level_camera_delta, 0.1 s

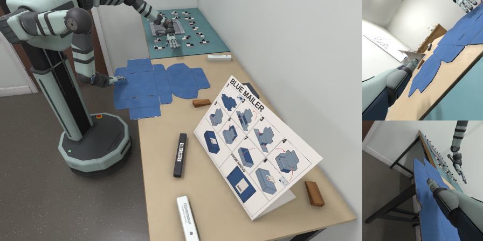R -363 732 957, 6 99 15, 40 -16 90, 24, tips 47 87 62, 22 118 84, 3 129 85, -15 121 82. L -58 699 1338, 10 89 -44, -20 45 87, 25, tips 46 -87 62, 22 -120 81, 3 -129 85, -15 -122 82. Base. Camera 1511, 1 71 70, 100 -1 0

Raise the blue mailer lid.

R499522499500500499500i500501498r500500500 L500509498499500499499t500500500i500500500m500500500r500499499 B500500500
